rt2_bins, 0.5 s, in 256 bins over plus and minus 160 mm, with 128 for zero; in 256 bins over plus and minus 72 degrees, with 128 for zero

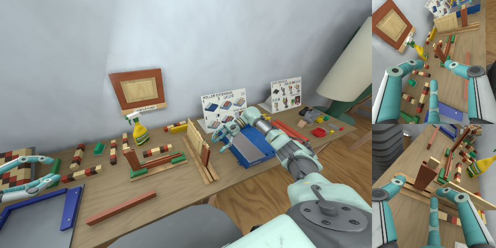R 492 -359 178, 1 82 -57, 100 -2 0, 49, tips 0 -70 146, 12 7 147, -12 7 147. L 436 290 351, 51 -72 -47, -82 -57 -1, 49, tips 0 33 147, 28 -16 147, -28 -17 147. Base. Head -21 40. Camera 104 -30 710, 71 -27 -64, -36 -93 0

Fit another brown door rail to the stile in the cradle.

0 129 149 114 128 127 130 171 128 128 128 128 128 128 128 128 128 128 128 128 128 128 128 165 128 128 128 128 128 128 128 128 128 128 128 128 128 128
